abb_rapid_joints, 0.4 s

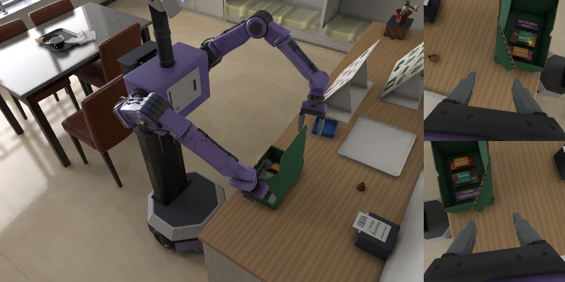R joints 130 13 14 80 25 -53 95, 617 -153 178, 13 46 -88, 99 -5 12, 72. L joints 135 11 -4 84 46 -57 79, 601 247 178, 17 -45 -88, -98 -13 -12, 72. Torso joints 740. Base. Camera 950 -790 1174, -47 53 -71, 79 61 -6
T_ROB_R: MoveAbsJ [129.7,13.4,14.5,79.6,25.3,-52.6,95.4], vmax, fine, tool0;
T_ROB_R: g_MoveTo 71.5;
T_ROB_L: MoveAbsJ [135.0,11.4,-3.9,84.4,46.3,-57.3,79.5], vmax, fine, tool0;
T_ROB_L: g_MoveTo 71.7;
Set_torso [740.4];
Set_base [0.0,0.0,0.0];

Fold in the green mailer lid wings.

T_ROB_R: MoveAbsJ [126.2,12.7,15.9,73.0,25.2,-58.9,94.8], vmax, fine, tool0;
T_ROB_L: MoveAbsJ [131.8,11.4,-2.9,78.5,45.0,-62.3,79.8], vmax, fine, tool0;
